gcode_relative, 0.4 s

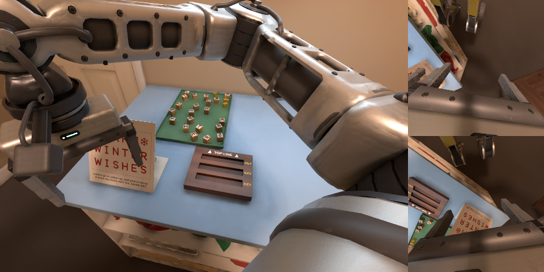R 341 -21 228, 0 0 -100, 0 100 0, 110. L 283 189 277, 0 0 -100, 0 100 0, 110. Base. Head -37 43. Camera 106 -50 473, 58 -44 -68, -60 -80 0

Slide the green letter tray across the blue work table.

T1 G91 G1 X2.2 Y-5.4 Z0.0 A0.0 B0.0 C-2.0 S70.0
